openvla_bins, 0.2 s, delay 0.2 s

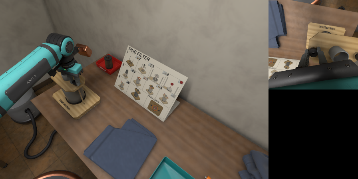R -306 -38 809, -2 65 76, -94 -28 21, 27. Base. Camera 1654, 1 -65 -76

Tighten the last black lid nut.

128 128 128 127 183 192 0 128 128 128
